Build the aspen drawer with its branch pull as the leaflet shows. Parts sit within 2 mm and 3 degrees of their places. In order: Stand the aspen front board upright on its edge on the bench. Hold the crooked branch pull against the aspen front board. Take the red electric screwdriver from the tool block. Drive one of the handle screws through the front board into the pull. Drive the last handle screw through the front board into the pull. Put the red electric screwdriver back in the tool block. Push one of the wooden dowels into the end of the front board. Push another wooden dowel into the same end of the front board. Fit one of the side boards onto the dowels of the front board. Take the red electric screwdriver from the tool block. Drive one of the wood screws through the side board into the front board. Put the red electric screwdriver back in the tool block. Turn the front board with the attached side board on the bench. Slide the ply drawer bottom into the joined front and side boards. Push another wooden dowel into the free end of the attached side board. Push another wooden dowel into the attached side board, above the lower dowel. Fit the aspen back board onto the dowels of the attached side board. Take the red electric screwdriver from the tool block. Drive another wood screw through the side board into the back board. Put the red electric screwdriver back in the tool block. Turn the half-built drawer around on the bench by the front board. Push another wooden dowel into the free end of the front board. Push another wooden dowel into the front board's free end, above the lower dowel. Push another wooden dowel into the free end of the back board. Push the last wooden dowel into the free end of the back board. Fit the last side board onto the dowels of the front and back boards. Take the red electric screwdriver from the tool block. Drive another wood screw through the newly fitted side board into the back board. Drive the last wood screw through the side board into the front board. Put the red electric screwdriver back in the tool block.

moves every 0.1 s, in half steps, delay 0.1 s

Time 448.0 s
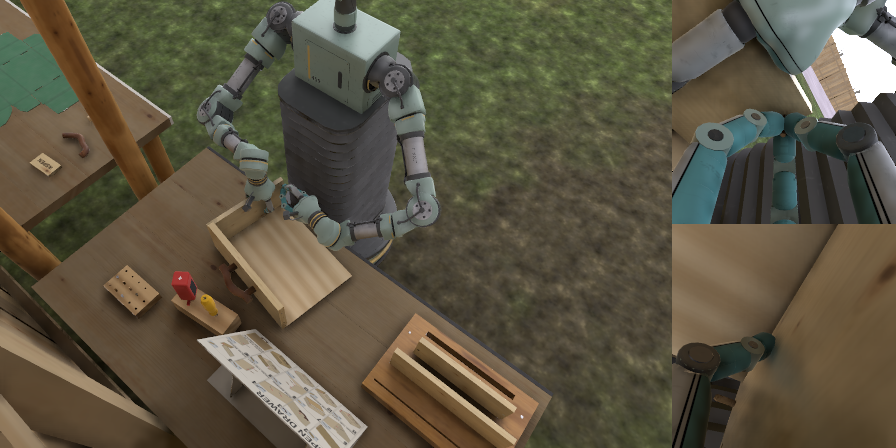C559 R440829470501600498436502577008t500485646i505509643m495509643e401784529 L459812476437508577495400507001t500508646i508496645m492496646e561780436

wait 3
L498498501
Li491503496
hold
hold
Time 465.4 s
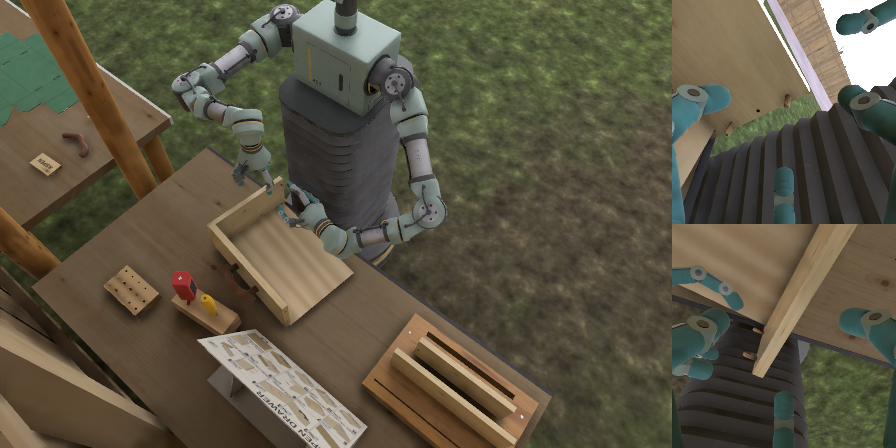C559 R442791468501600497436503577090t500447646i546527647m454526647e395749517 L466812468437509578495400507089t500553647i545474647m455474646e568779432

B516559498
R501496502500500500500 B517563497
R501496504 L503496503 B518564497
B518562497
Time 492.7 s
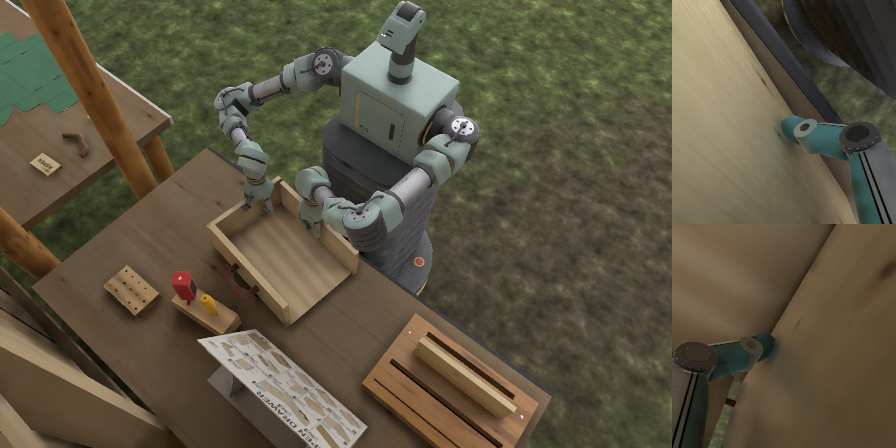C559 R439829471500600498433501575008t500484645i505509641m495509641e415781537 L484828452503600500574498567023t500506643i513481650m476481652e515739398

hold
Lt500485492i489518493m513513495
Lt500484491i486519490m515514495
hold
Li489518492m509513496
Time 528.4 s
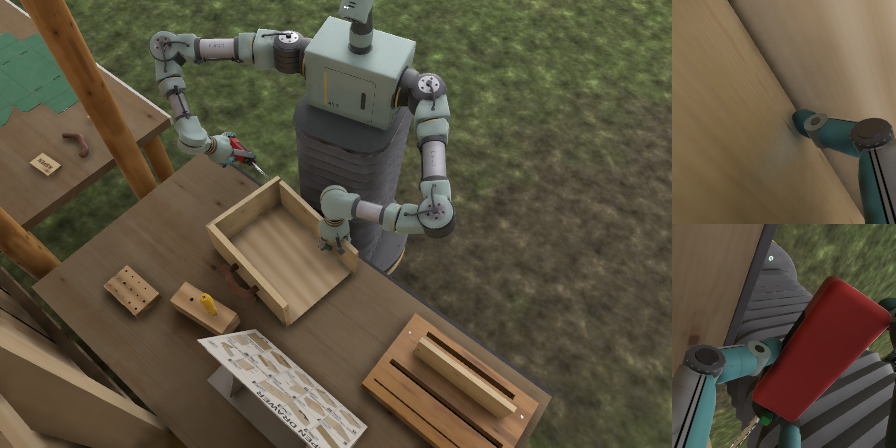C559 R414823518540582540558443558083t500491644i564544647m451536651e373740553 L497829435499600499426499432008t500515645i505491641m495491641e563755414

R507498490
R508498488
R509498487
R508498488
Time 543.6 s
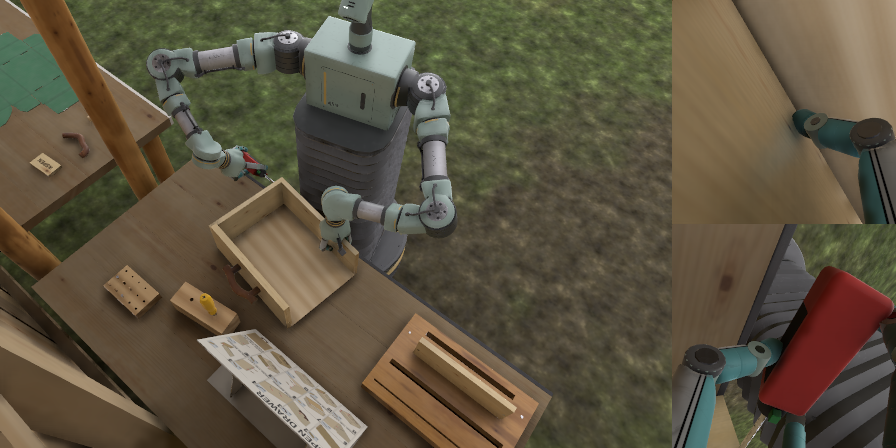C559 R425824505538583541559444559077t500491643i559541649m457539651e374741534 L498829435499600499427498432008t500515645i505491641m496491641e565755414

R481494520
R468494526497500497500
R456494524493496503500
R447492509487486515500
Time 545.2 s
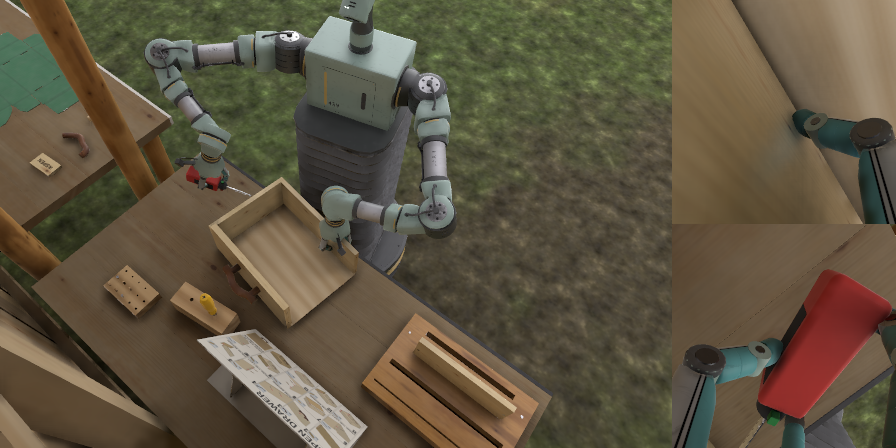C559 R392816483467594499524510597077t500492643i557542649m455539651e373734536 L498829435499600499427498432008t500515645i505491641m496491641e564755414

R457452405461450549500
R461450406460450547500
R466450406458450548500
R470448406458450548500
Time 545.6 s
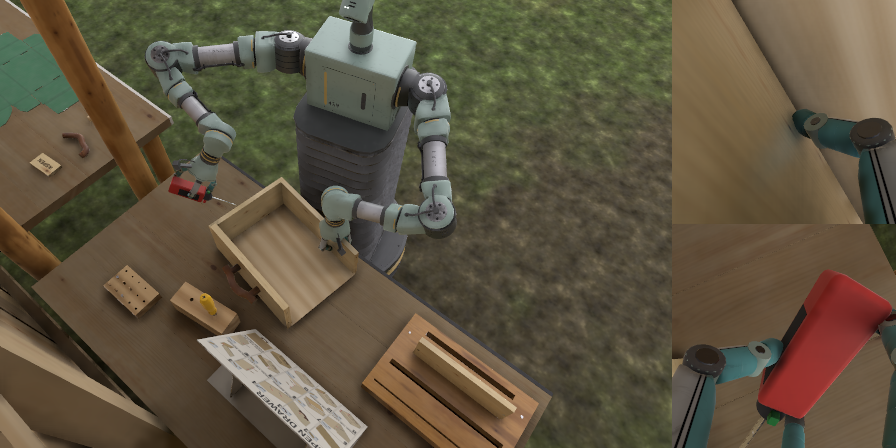C559 R385809468449580470494531595077t500492643i557542649m455539651e373737536 L498829435499600499426498432008t500515645i505491641m496491641e564755414

R475448406458450548500
R480446404456450549500
R484446402455450547500e503520501
R490448401455450547500e503516492
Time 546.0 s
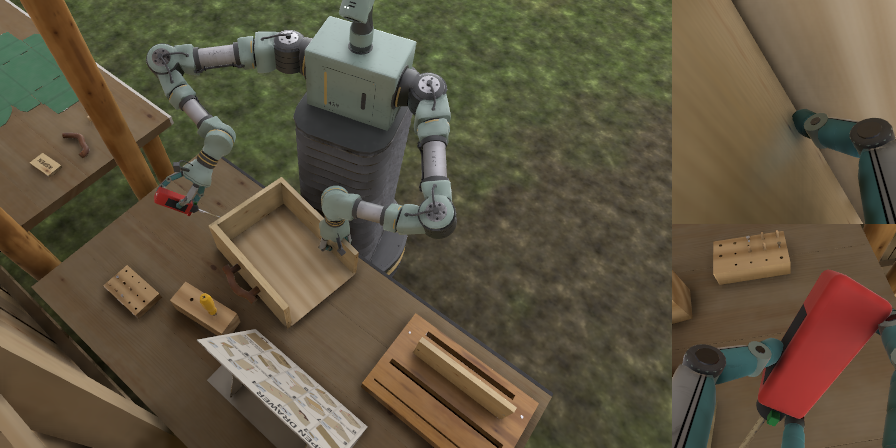C559 R380801453443557441462545581077t500492643i557542649m455539651e373740538 L498829435499600499426498432008t500515645i505491641m496491641e564755414

R495448399456450549500
R504448397459450550500
R508450393461450549500
R516450387463448550500
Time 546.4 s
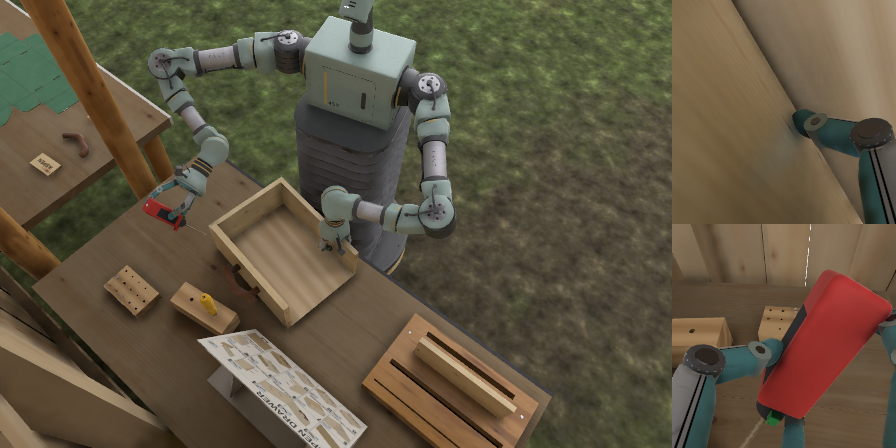C559 R379793437451528417433548556077t500492643i557542649m455539651e373743537 L498829435499600499426498432008t500515645i505491641m496491641e564755414

R522454380465446549500
R533456370471444548500e518504419
R543458364478442548500
R553462357488442545500
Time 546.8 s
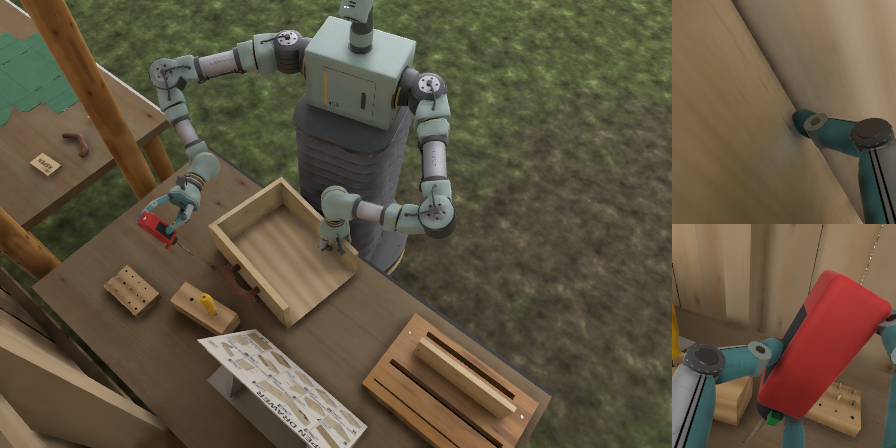C559 R382785419471500404411536527077t500492643i557542649m455539651e375745529 L498829435499600499426498432008t500515645i505491641m496491641e564755414

R558464357496444544500
R557476370501450537500
R550488389505458531500e541496407
R539504421505470520500e535508431
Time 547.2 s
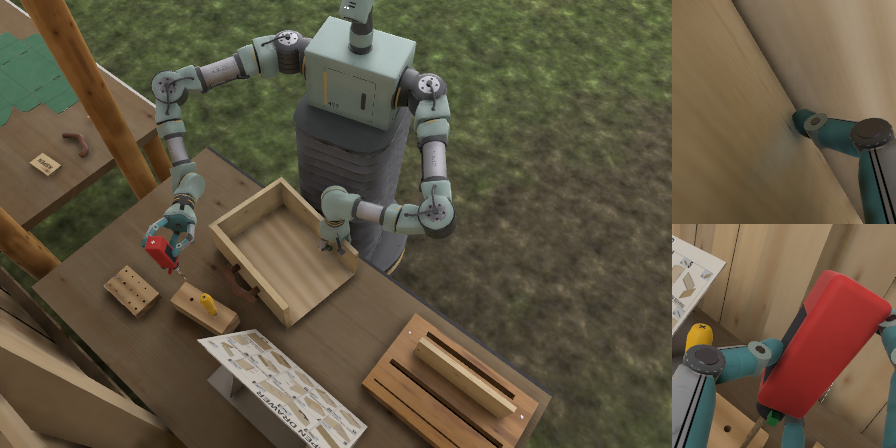C559 R391780398501492400401516497077t500492643i557542649m455539651e380743513 L498829435499600499426498432008t500515645i505491641m496491641e564755414

R524516452504480514500
R513522476
R507518490
hold
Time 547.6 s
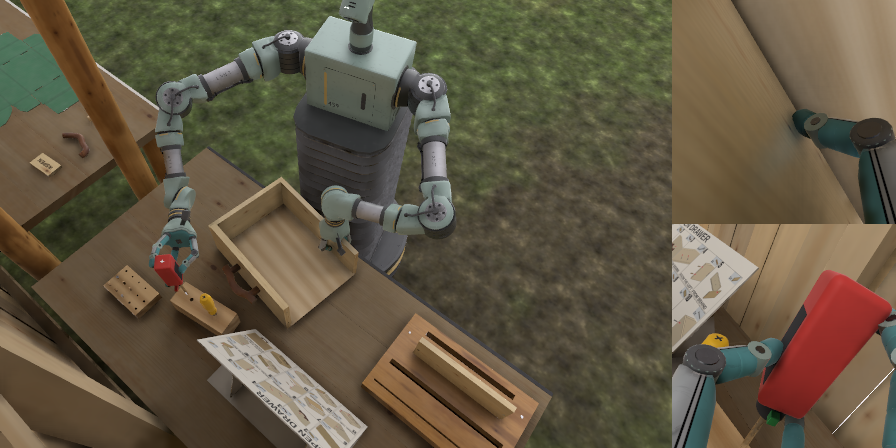C559 R396781388516495401402507484077t500492643i557542649m455539651e384745505 L498829435499600499426498432008t500515645i505491641m496491641e564755414

R502506499
hold
hold
hold
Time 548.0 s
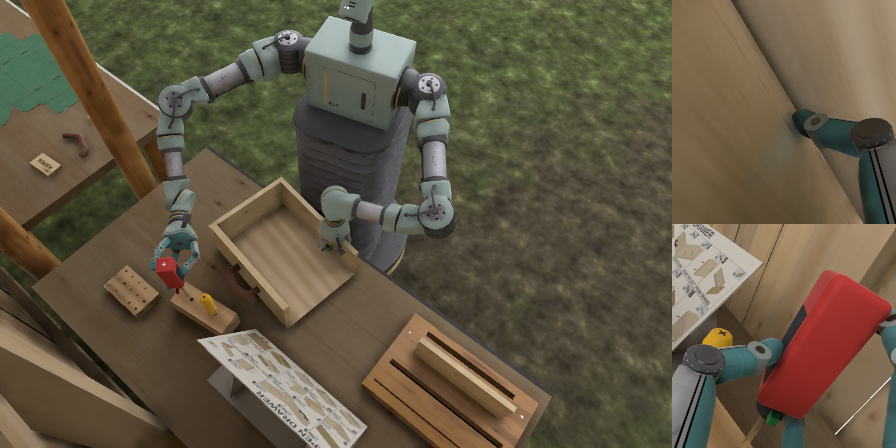C559 R396783388517495402402507483077t500492643i557542649m455539651e385746504 L498829435499600499426498432008t500515645i505491641m496491641e564755414

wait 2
R504498500499498503500
R507498501497496503500
R513500500498494505500
R515500500496490506500
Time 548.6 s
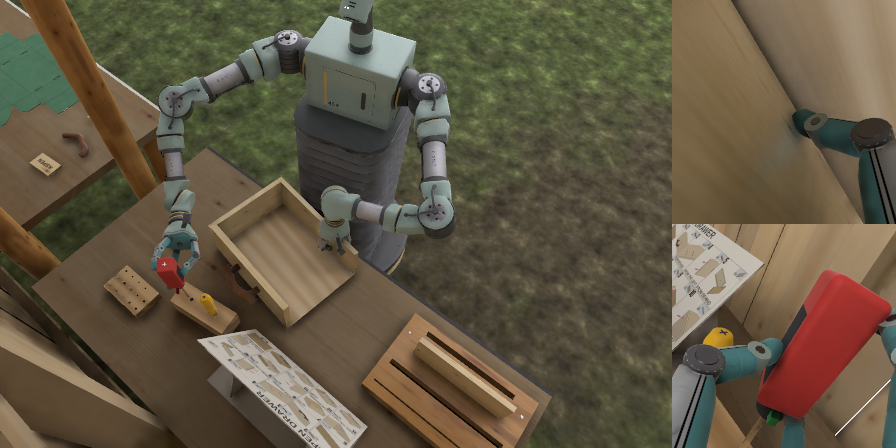C559 R396783388518495402402506482077t500492643i557542649m455539651e385746504 L498829435499600499426498432008t500515645i505491641m496491641e564755414

R517500499496490506500
hold
R511500499
R506498499499498503500
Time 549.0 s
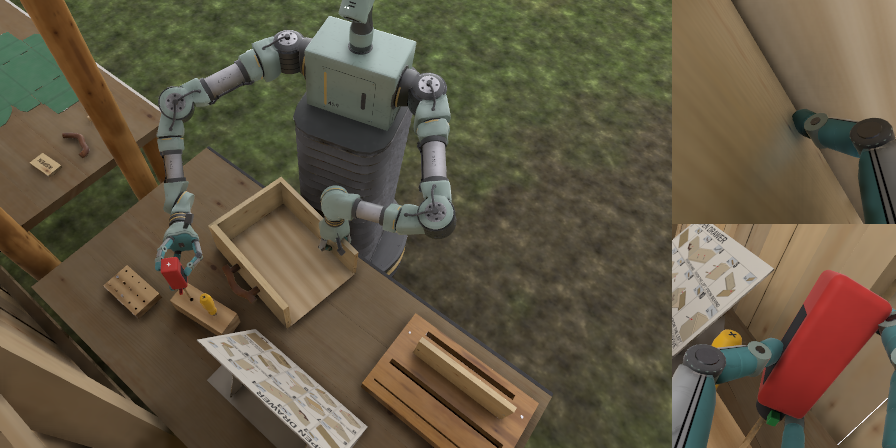C559 R398784388522493403403503478077t500492643i557542649m455539651e385747503 L498829435499600499426498432008t500515645i505491641m496491641e564755414

R504498500
hold
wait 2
R502502499
R502506499500498500500
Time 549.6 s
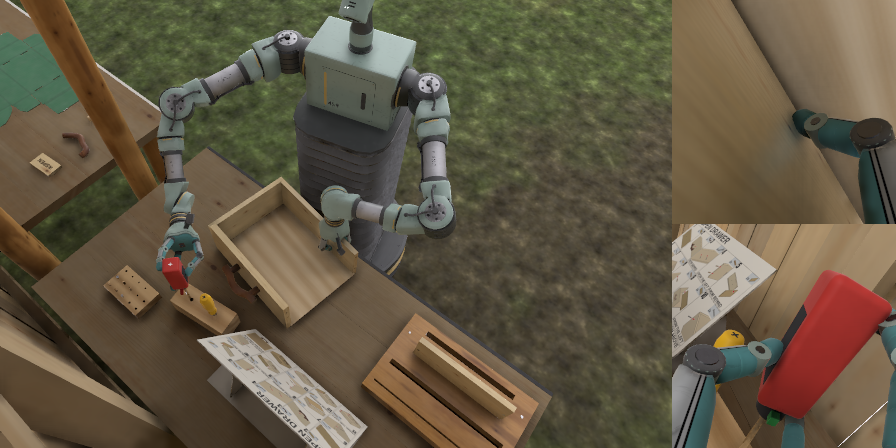C559 R399784388523493403403502477077t500492643i557542649m455539651e385747503 L498829435499600499426498432008t500515645i505491641m496491641e564755414

R502510499
R502512499
R503514501
R503514501
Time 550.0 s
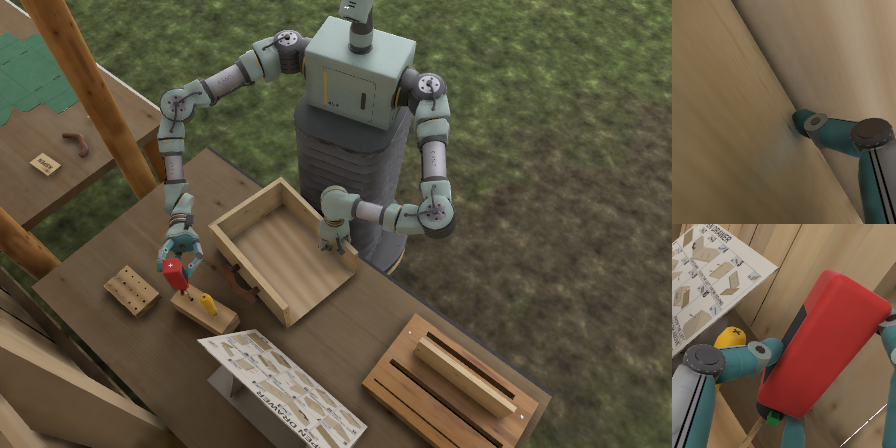C559 R399785388523493403403502476077t500492643i557542649m455539651e386748502 L498829435499600499426498432008t500515645i505491641m496491641e564755414

R500514500
R502514499
R502514499
R503514501
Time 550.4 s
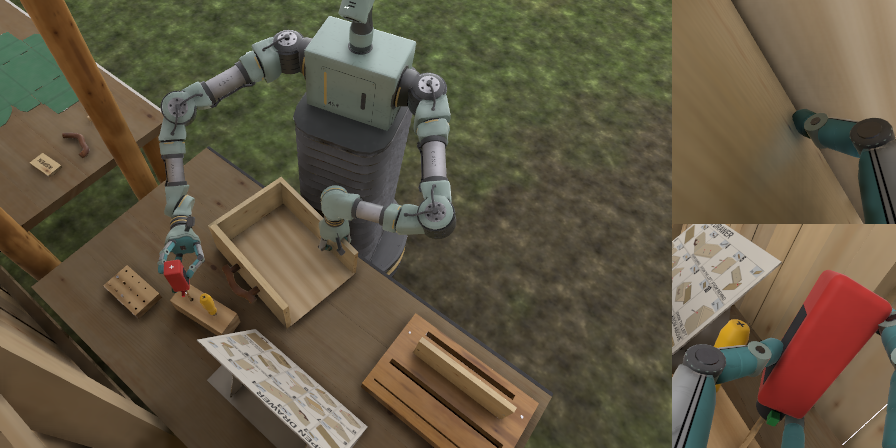C559 R399788388524493403403502476077t500492643i557542649m455539651e387750502 L498829435499600499426498432008t500515645i505491641m496491641e564755414

R502514499
R502512499
R502512499
R503514501
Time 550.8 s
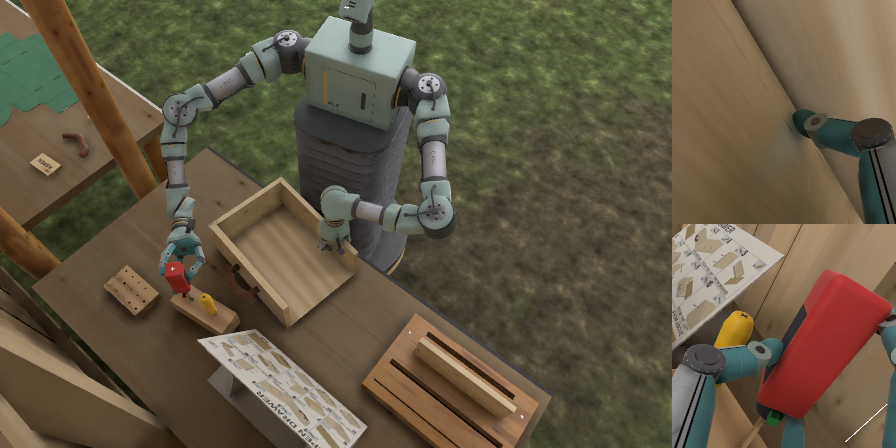C559 R399790388523493403403502476077t500492643i557542649m455539651e387751501 L498829435499600499426498432008t500515645i505491641m496491641e564755414

R503514501
R502514499
R502514499
R502514499
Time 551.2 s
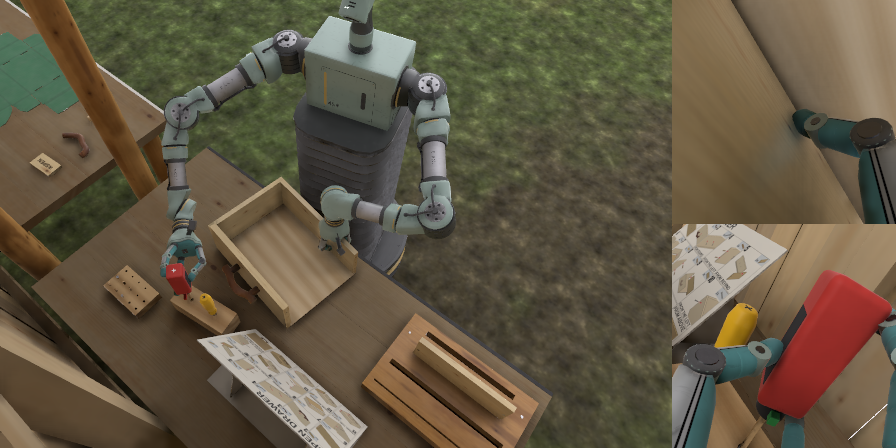C559 R399793388524493403403502476077t500492643i557542649m455539651e388753501 L498829435499600499426498432008t500515645i505491641m496491641e563755414

R503514501
R502514499
R502514499
R502514499
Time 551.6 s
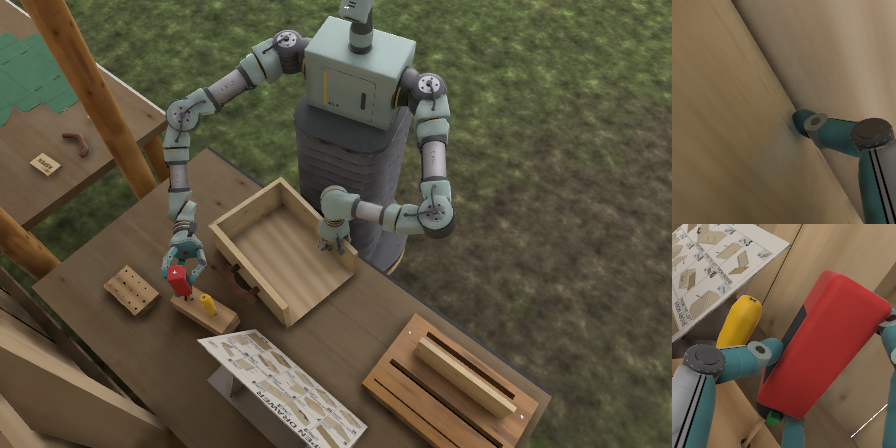C559 R399795388524493403403502476077t500492643i557542649m455539651e389755500 L497829435499600499426498432008t500515645i505491641m496491641e563755414

R502514499
R502514499
R502514499
R503514501
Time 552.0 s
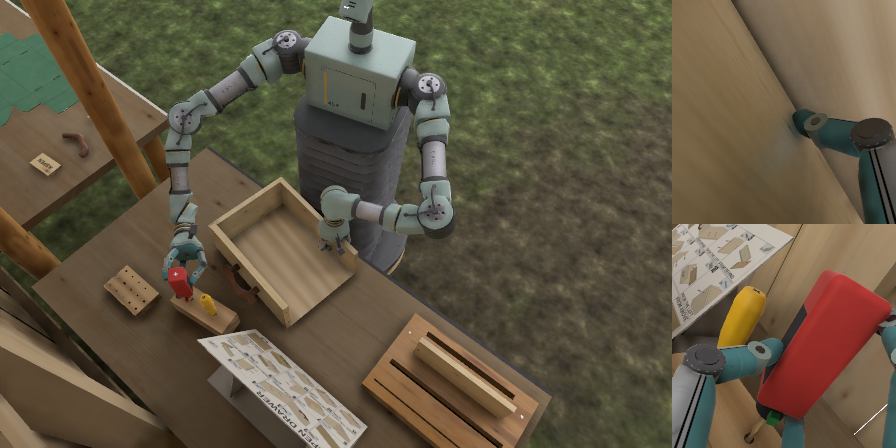C559 R399798388524493403403502476077t500492643i557542649m455539651e390757499 L497829435499600499426498432008t500515645i505491641m496491641e563755414

R503514501
R503512501
R502512499
R502510499
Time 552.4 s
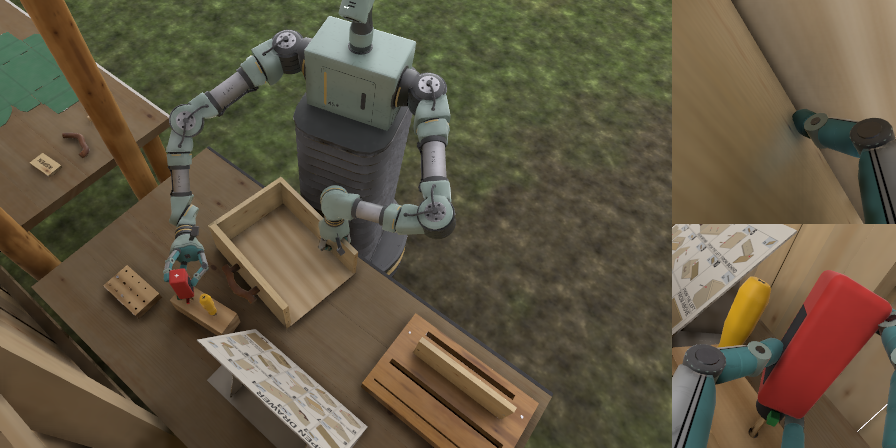C559 R399800388524493403403502476077t500492643i557542649m455539651e390759499 L497829435499600499426498432008t500515645i505491641m496491641e563755414

R502508499
hold
hold
hold
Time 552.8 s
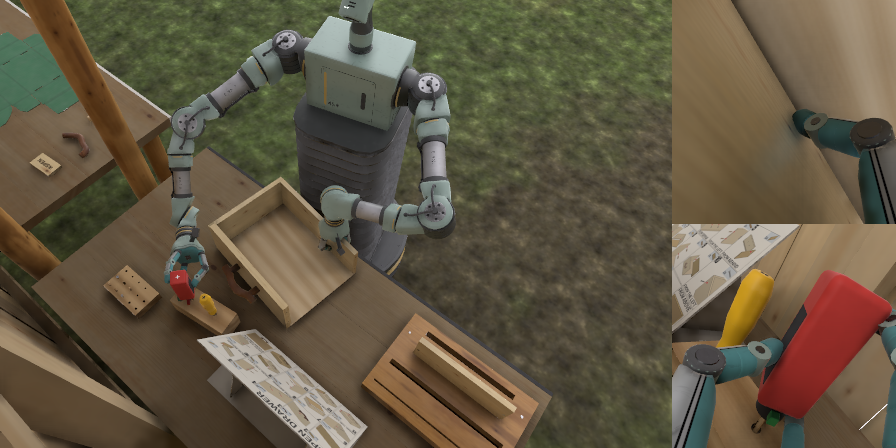C559 R399802388524493403403502476077t500492643i557542649m455539651e391760498 L497829435499600499426498432008t500515645i505491641m496491641e563755414

hold
Rt500502495i511506497m493504501
Rt500480497i512507497m495503502
Rt500484494i514507496m497502502
Rt500484493i514505494m495502500
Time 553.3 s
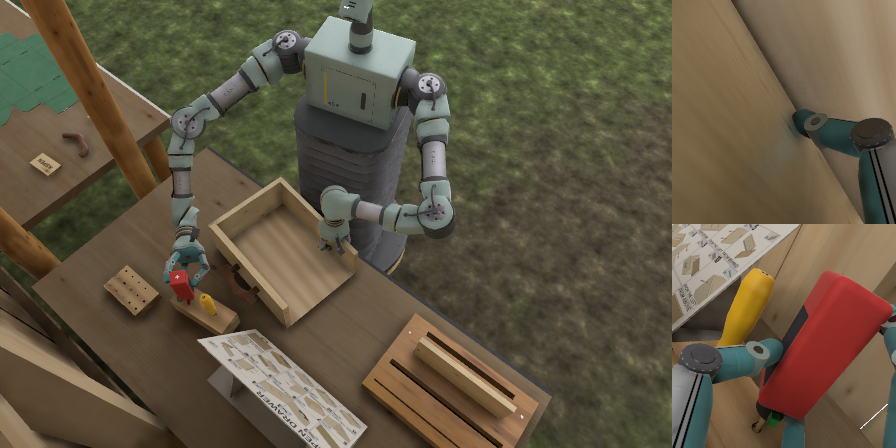C559 R399802388523493403403502476087t500489641i562546648m451542652e391760498 L497829435499600499426498432008t500515645i505491641m496491641e563755414

Rt500484502i509504496m489506497
Rt500489507i504500499m486505496
Rt500492509i502497500m486500496
R503500501t500497506i501494501m490496497
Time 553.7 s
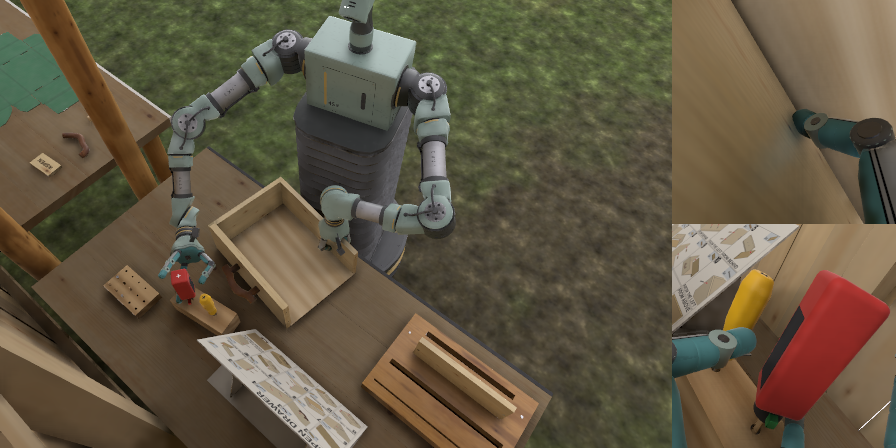C559 R399802388523493403403502476118t500466641i576552643m441547651e391760498 L497829435499600499426498432008t500515645i505491641m496491641e563755414

Ri502496499m493495498
Rt500499501i502497498m495497498
hold
Rt500499500
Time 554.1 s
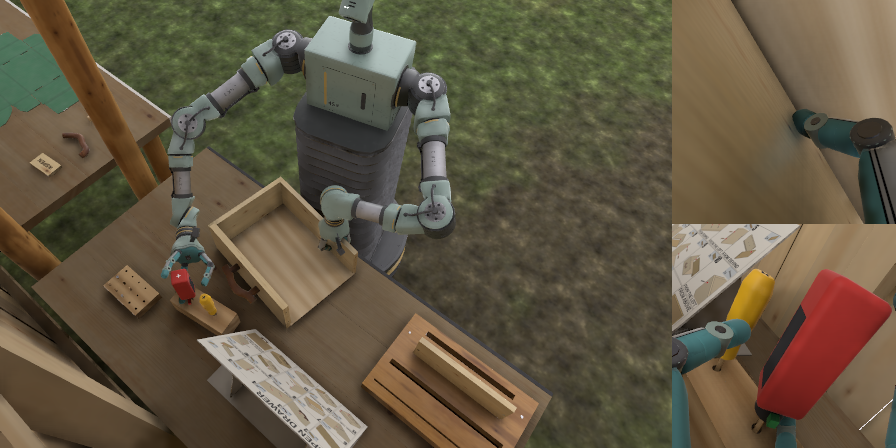C559 R399802388524493403403502476122t500463646i577546644m431542648e391761498 L497829435499600499426498432008t500515645i505491641m496491641e563755414

hold
Ri501500500
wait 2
R498498501 L506524504
R495498504 L505520502
L505514502
R497498503 L503506501500500500500
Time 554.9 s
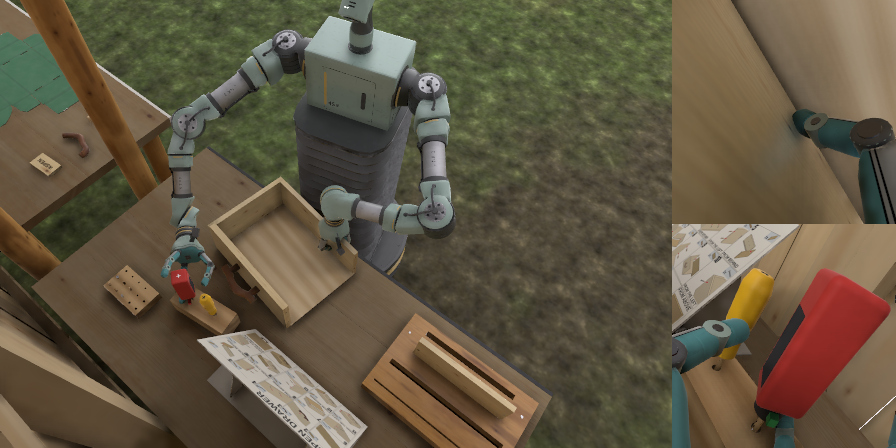C559 R398802388523493403403502476124t500462646i578545643m430542647e391761499 L497829435499600499426499432008t500515645i505491641m496491641e563755414

L503502501
L503498501
hold
hold
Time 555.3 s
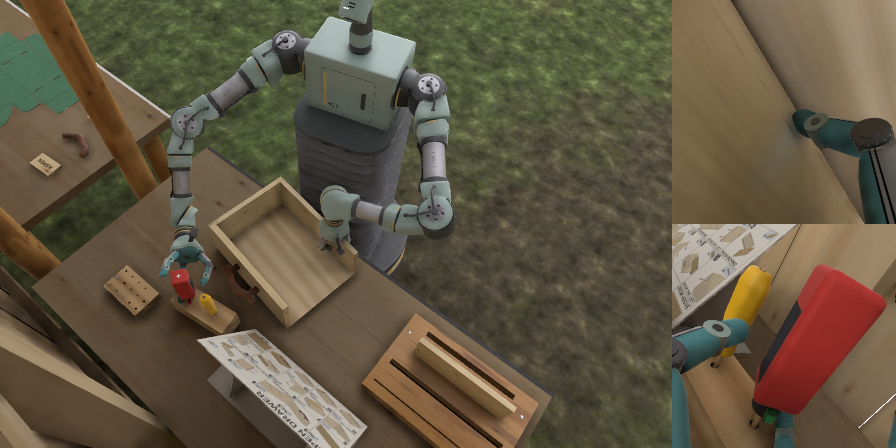C559 R398802388524493403403502476124t500462646i578545643m430542647e391760499 L497829435499600499426499433008t500515645i505491641m495491642e563754414

hold
L503498501
hold
hold
R503496503
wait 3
